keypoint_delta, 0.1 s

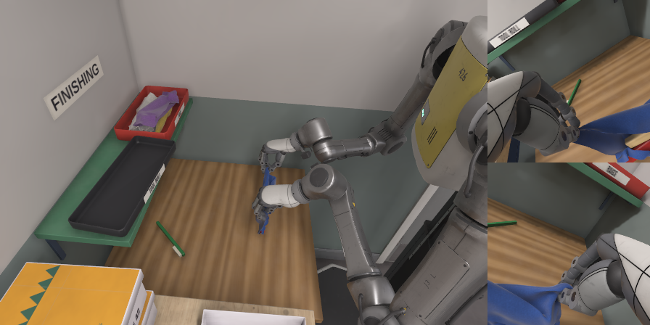R 115 691 741, -17 98 -6, -92 -13 37, 0, tips 18 46 134, 25 59 136, 6 57 135, -11 51 131. L 96 674 539, -13 99 11, 98 14 -11, 0, tips 18 -48 132, 25 -60 135, 6 -58 134, -11 -56 131. Base. Camera 885, 3 66 75, 100 -4 0

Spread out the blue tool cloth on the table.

R525507498502501501502502501t502519492i498487495m500494497r500501500 L525507499502501499502502499t501486494i498510496m500502499r500500500
